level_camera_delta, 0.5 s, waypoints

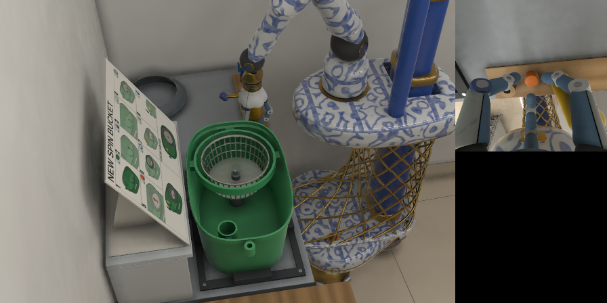R 25 1340 1419, -1 100 2, 45 -2 89, 40, tips 0 -28 146, 24 14 146, -24 14 146. Base. Camera 1386, -3 72 69, 100 4 0

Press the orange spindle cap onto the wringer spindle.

R500518499501499500475t500509498i491494497m509494497 B501500501
